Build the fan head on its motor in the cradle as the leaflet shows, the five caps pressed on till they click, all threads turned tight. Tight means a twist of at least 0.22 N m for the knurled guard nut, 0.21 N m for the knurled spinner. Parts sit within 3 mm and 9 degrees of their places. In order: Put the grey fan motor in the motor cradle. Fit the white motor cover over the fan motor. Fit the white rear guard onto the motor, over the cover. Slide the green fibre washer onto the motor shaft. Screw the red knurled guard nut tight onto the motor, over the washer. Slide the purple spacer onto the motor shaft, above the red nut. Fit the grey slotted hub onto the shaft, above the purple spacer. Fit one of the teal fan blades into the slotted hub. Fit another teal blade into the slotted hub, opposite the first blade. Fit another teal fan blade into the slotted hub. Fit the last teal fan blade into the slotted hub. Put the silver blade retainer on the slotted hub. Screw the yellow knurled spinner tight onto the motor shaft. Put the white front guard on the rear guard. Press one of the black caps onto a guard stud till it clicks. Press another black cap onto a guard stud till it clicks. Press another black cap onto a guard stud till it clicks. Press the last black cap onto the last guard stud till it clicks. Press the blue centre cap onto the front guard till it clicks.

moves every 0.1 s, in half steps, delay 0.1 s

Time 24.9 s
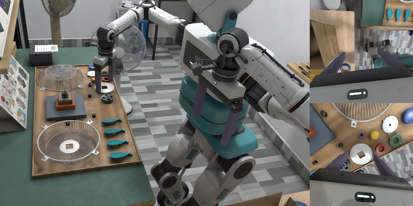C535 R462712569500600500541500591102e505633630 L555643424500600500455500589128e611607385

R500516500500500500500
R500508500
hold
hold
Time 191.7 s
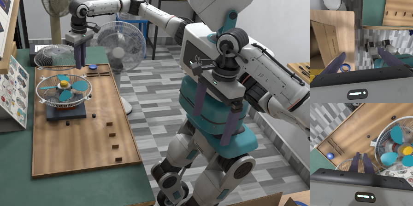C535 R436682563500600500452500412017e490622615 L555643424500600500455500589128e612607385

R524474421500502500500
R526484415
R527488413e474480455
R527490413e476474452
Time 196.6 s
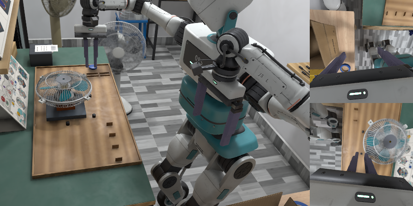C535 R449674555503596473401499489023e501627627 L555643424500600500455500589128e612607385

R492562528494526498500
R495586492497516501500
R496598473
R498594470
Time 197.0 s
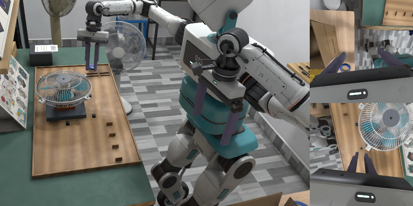C535 R448690559498595468400500507023e505631630 L555643424500600500455500589128e612607385

R498574473
R498552480
R499528490
R499510497
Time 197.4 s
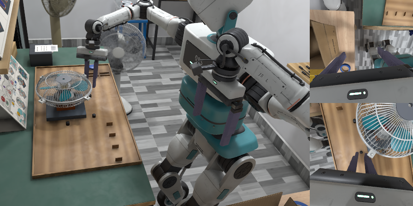C535 R448704554498595468400500507023e502631628 L555643424500600500455500589128e612607385

hold
hold
R500500500
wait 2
R500520493498500499500
R500540486e488496490 Le500500500
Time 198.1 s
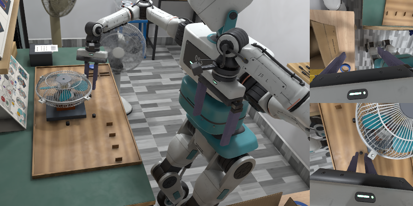C535 R447706553498595468400500507023e501632627 L555643424500600500455500589128e612607385

R500540486
R499526490
R502516494
R499508497
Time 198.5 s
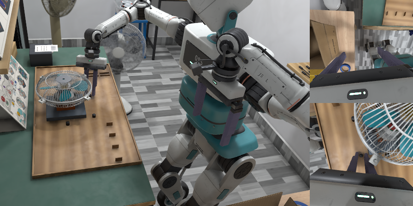C535 R448713551498595468400500507023e499631625 L555643424500600500455500589128e612607385

hold
hold
R500500500500500500476
hold
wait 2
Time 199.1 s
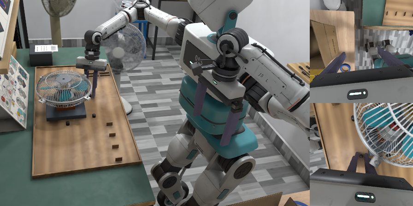C535 R447713550498595468400500507023e499631625 L555643424500600500455500589128e612607385

hold
hold
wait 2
R502474508
R503448518
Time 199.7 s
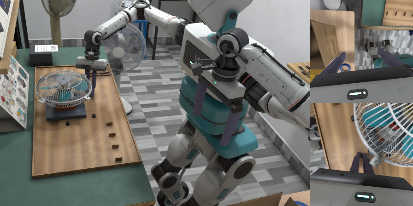C535 R448713551498595468400501507013e500631626 L555643424500600500455500589128e612607385

R501426524
R502414530
R501406532
R501406532
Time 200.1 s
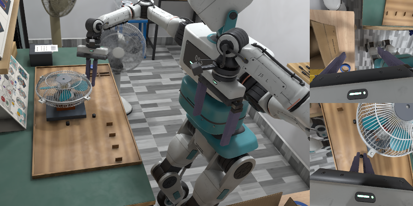C535 R448696556498595467400500507013e505631630 L555643424500600500455500589128e612607385

R499408528501506498500
R495412516501514498500
R481428485500524500500
R470450457500530500500
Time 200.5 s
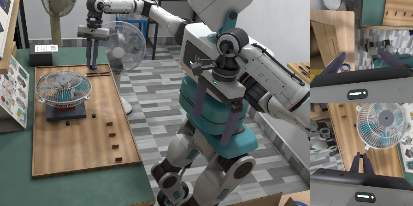C535 R447676561495595468401500514013e505629630 L555643424500600500455500589128e612607385

R469490452501530498500
R475524461500524500500
R486540477499514502500
R495538492499506502500e503502502
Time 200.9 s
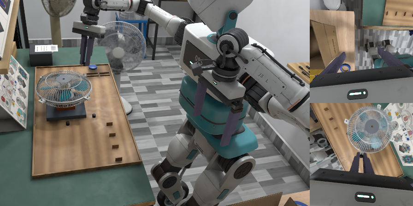C535 R441677551490595470406500534013e499627625 L555643424500600500455500589128e612607385

R500524500e505496503
R500510500e503498502
hold
hold
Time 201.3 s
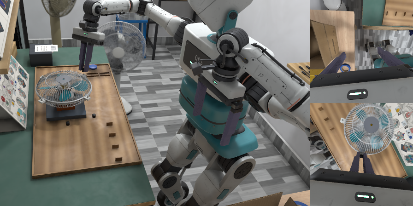C535 R441681551489595470406500535013e500626626 L555643424500600500455500589128e612607385

hold
hold
hold
R499506502
R499512502
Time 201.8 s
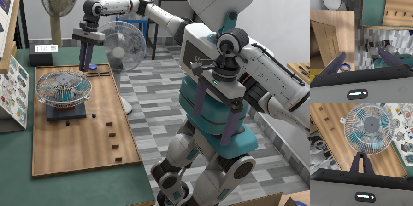C535 R441681551489595470406500535013e500627626 L555643424500600500455500589128e612607385

R499516502
R500516500
R500510500
R500504500
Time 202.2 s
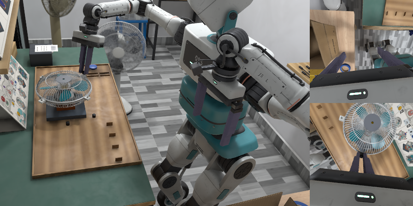C535 R441684552489595469406500535013e500627626 L555643424500600500455500589128e612607385

hold
hold
R500508500
R500516500
R500520500
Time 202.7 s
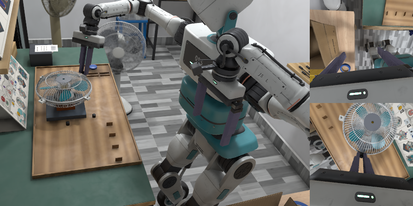C535 R441685551489595470406500535013e500627626 L555643424500600500455500589128e612607385

R502524501
R500522500
R499518497
R499508494
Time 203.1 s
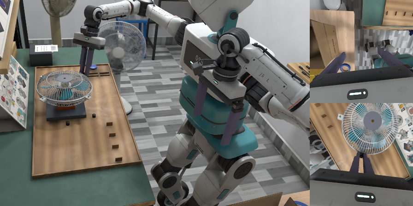C535 R441686552488594469406500535013e501628627 L556643424500600500455500589128e612607385

R499500494
R499492494
R499488497
R500488500
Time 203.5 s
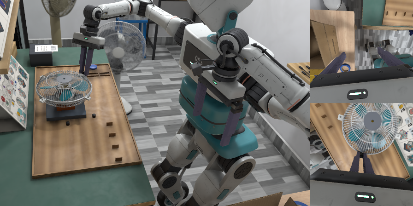C535 R441685551489595470406501535013e500628626 L555643424500600500455500589128e612607385

R500490500
hold
hold
R502498501
R502502501500500500511
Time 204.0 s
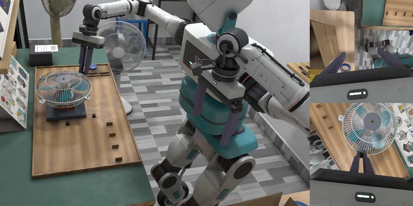C535 R441685551489595470406500535013e500627626 L555643424500600500455500589128e612607385

hold
R502500501
hold
hold
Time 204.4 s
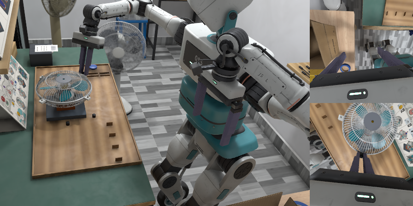C535 R441685552489595470406500535013e500627626 L555643424500600500455500589128e612607385

hold
R499496502
R502474508
R504452517498500499500
